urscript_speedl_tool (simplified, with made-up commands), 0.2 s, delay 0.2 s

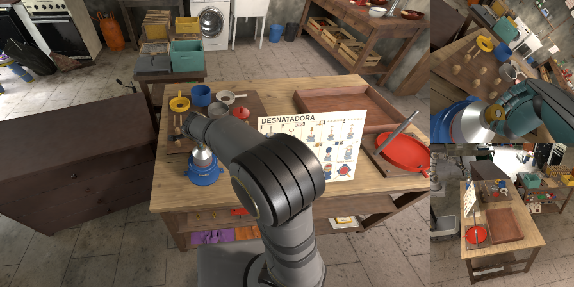R -50 544 478, 0 100 0, 12 0 99, 19, tips 9 24 104, 19 57 105, 3 55 104. Base. Head -6 49. Camera 741, 0 75 66, 100 0 0

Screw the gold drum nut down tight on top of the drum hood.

speedl(in_tool([0.000, 0.000, -0.002, 0.00, 0.00, 0.51]), a=5)
rq_move(242)
set_thumb([0.000, 0.000, 0.000])
set_index([0.000, 0.000, 0.000])
set_middle([0.000, 0.000, 0.000])
set_base([0.000, 0.000, 0.00])
set_head([0.00, 0.00])
